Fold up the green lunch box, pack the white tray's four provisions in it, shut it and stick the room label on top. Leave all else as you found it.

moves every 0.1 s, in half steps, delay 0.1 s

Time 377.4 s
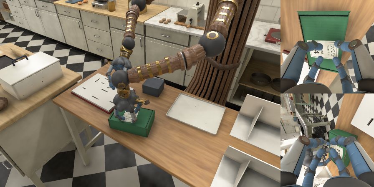C540 R459669467474555420579559515032t500474679i526500679m500526679r474500678e495599622 L479690431506598517546513412055t500543683i532500678m500468679r461501682e574593440

L505500509476502509500t500490497r506499498e518496490
L504502506481502507500t500491497
L502506505488500503500
L503514503495500502500
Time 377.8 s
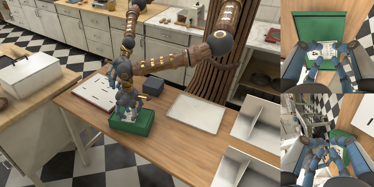C540 R459668467474554420579559515032t500474679i526500679m500526679r474500678e495599622 L479690432501600502544502410047t500534680i532500678m500468679r467500679e580591437

L501518503t500499499
L501516503
L503512503
L505512504r499501500
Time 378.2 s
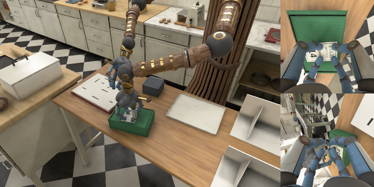C540 R459668467474554420579559515032t500474679i526500679m500526679r474500678e495599622 L479693432500600499544500410044t500532678i532500678m500468679r469499679e580593437

L506504507
L505490513t500501501
L508486521r499500500
L513490530
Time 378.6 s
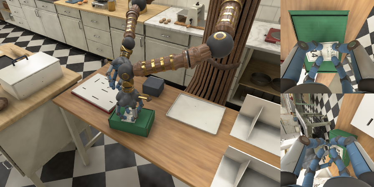C540 R459669467474555420579559515032t500474679i526500679m500526679r474500678e495599622 L479693433500600499544500410045t500532679i532500678m500468679r468500678e581593437

L514504528
L508516517
L501516507
Lr501500500
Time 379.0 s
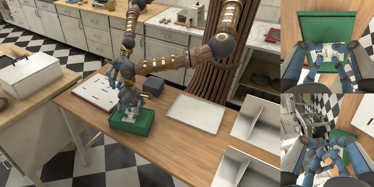C540 R459668467474554420579559515032t500474679i526500679m500526679r474500678e495599622 L481693437500600499544499410044t500532678i532500678m500468679r467500678e583594437

L501502507e488498503
L503488512r501500501
L508484521
L513490530
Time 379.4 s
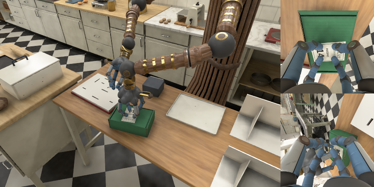C540 R459669467474555420579559515032t500474679i526500679m500526679r474500678e495599622 L481693439500600499544499410045t500533679i532500678m500468679r468500679e582593436

L513504530
L508516517
L503516503
L501510503r499500500
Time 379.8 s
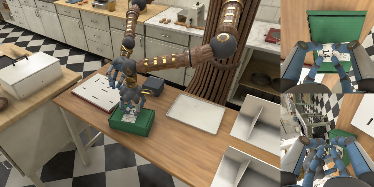C540 R459668467474554420579559515032t500474679i526500679m500526679r474500678e495599622 L483694443500600500544500410044t500532679i532500678m500468679r469500679e584594436

L501500503
L501482503
L513464499
L534452498e526476481
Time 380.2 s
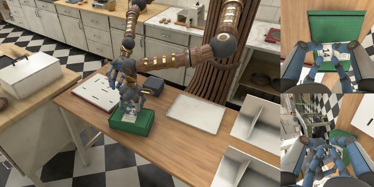C540 R459669467474555420579559515032t500474679i526500679m500526679r474500678e495599622 L483692443500600500544500410045t500532679i532500678m500468679r468500679e584594436

L556448497e546474475
L575446494e562476473
L583446491e571476475
L584446489e574472476
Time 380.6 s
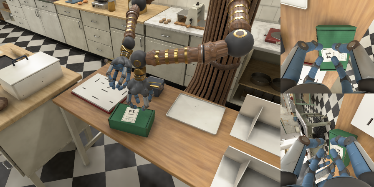C540 R459668467474554420579559515032t500474679i526500679m500526679r474500678e495599622 L496681441499600499544500410045t500533679i532500678m500468679r468500679e596588430

L580448492
L578450493
L566458495
L548468495
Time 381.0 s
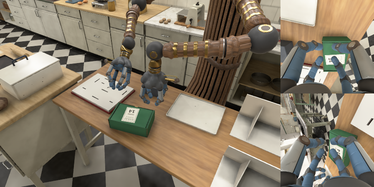C540 R459669467474554420579559515032t500474679i526500679m500526679r474500678e495599622 L514670439499600499544500410045t500533679i532500678m500468679r468500679e615582426

L529480500
hold
L501498503
hold
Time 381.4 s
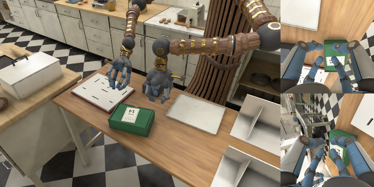C540 R459669467474554420579559515032t500474679i526500679m500526679r474500678e495599622 L519667439500600500544500410045t500533679i532500678m500468679r468500679e622580425

hold
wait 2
L503496503
hold
hold
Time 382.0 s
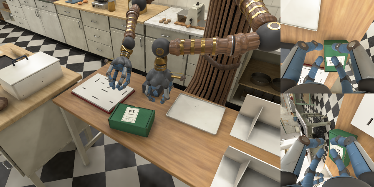C540 R459669467474554420579559515032t500474679i526500679m500526679r474500678e495599622 L519666439500600500544500410045t500533679i532500678m500468679r468500679e621580425

hold
hold
hold
hold
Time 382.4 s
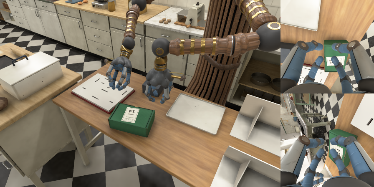C540 R459669467474554420579559515032t500474679i526500679m500526679r474500678e495599622 L519666439500600500544500410045t500533679i532500678m500468679r468500679e621580425

hold
hold
hold
hold
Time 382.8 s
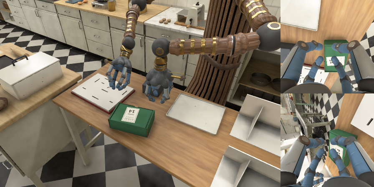C540 R459669467474554420579559515032t500474679i526500679m500526679r474500678e495599622 L519666439500600500544500410045t500533679i532500678m500468679r468500679e621580425

done
